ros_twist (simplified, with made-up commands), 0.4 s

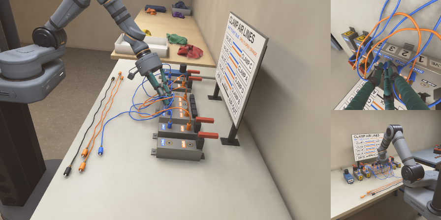R 639 -12 900, 54 -43 -73, -57 46 -69, 17. Base. Camera 602 -795 1362, 3 84 -54, 100 2 10

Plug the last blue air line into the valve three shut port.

twist: {linear: {x: 0.000, y: 0.001, z: -0.009}, angular: {x: 0.00, y: 0.00, z: 0.00}}
gripper: {position: 0.000}
cmd_vel: {linear: {x: 0.000, y: 0.000}, angular: {z: 0.000}}
